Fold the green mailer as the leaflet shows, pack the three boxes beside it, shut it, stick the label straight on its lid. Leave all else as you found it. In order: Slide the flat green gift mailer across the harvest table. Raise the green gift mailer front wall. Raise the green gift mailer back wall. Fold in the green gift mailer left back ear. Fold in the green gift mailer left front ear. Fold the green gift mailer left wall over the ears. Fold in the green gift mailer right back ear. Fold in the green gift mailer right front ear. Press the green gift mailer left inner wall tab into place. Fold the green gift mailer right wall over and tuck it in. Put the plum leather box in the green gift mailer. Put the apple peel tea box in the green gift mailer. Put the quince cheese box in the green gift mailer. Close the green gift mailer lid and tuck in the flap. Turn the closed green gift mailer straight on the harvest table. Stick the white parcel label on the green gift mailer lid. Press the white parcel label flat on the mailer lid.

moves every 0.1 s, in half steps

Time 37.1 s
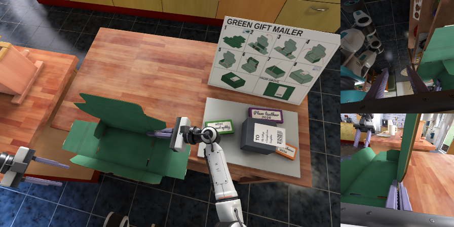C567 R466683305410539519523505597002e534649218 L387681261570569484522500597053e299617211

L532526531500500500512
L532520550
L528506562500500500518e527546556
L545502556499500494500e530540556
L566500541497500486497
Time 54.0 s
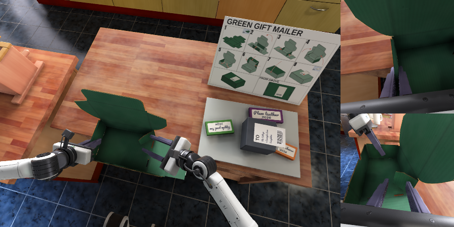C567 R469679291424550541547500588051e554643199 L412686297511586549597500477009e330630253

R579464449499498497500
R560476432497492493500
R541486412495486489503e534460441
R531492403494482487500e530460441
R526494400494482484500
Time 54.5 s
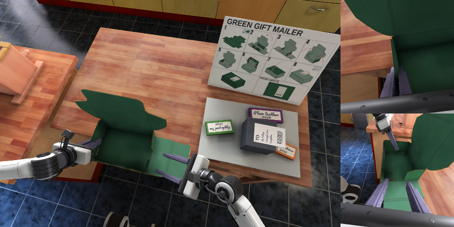C567 R483674269425558532538499592054e564634181 L412686297511586549597500477009e330630253

R514500399494482484500
R504504400493482486500
R490514400493482486500
R476522410494482487500
R465532451496488492500
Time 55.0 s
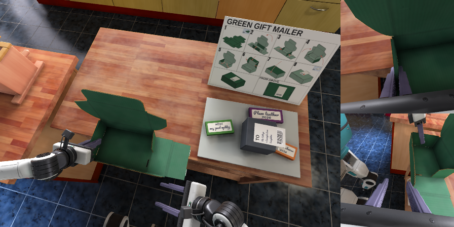C567 R480677244430569518524499597054e567628168 L412686297511586549597500477009e330630253

R462538499498496496504
R465538525
R475532534500500500511
R491520547
R501506560499500502507
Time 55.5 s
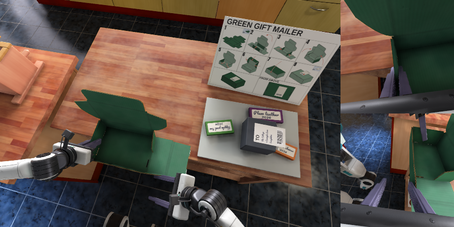C567 R474685253430569516523500597071e564634179 L412686297511586549597500477009e330630253

R489500564501500506500
R467500564503500509500
R449500555503500517500e476524547
R441500542506502523494
R435500512508502524500
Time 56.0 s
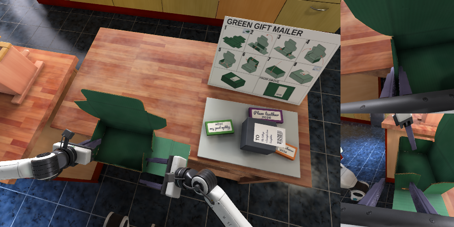C567 R463685267420557518523500597072e558641192 L411686297511586549597500477009e330630253

R433500482505500522500
R448500466503500514500
R467494466504500505492
R487466487515494496500
R499438509525488488493
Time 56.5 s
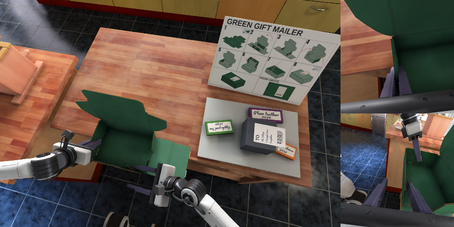C567 R453680261417551521520492598051e558644190 L412686297512586549597500476009e329630252

R503426521529486485500
R498430525532486485493
R484448535532486485500
R474466540528488487500
R480484527517494492500
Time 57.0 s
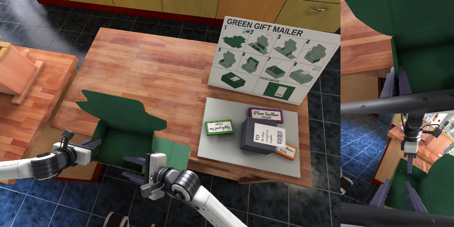C567 R449666270421556526505465593044e556638199 L412686297512586549597500477009e330630252

R493496510507498497500
hold
R500500500
hold
hold
